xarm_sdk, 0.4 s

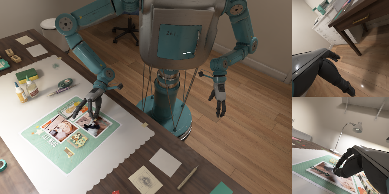R 488 -390 776, 71 -1 -71, 61 -50 62, 46, tips 18 34 124, 20 45 119, 8 146 110. L 330 207 695, 0 0 -100, -98 -18 0, 96, tips 15 12 123, 21 -106 124, 4 -106 125. Camera 1095 -197 1498, -72 4 -69, 1 100 4
right.set_servo_cartesian([487.8, -390.4, 776.5, 138.9, -20.3, 67.6])
right.set_gripper_position(411)
right.move_thumb(18.5, 33.9, 124.1)
right.move_index(20.0, 44.9, 119.1)
right.move_middle(8.2, 145.6, 109.7)
left.set_servo_cartesian([330.0, 206.7, 694.6, -180.0, -0.1, -79.9])
left.set_gripper_position(850)
left.move_thumb(15.2, 11.9, 123.1)
left.move_index(21.2, -105.6, 124.3)
left.move_middle(4.1, -106.2, 125.3)

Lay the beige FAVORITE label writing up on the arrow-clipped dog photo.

right.set_servo_cartesian([487.8, -390.2, 771.6, 138.7, -20.3, 67.6])
right.set_gripper_position(280)
right.move_thumb(19.4, 35.9, 123.5)
right.move_index(20.0, 46.3, 119.8)
right.move_middle(7.4, 145.5, 109.6)
left.set_servo_cartesian([330.0, 206.7, 694.6, -180.0, -0.2, -79.9])
